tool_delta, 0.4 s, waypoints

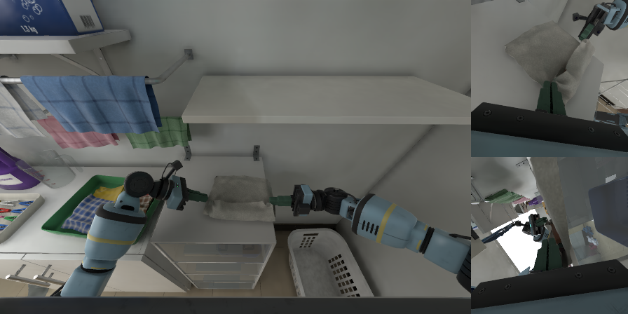R 132 493 301, -100 7 4, 7 98 -16, 1. L -113 484 309, 77 61 17, 36 -21 -91, 1. Base. Head 0 43. Camera 1399, 0 68 73, 100 0 0

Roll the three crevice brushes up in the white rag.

R503500500500500504499 L499499501500500498499 B500500500 E499500
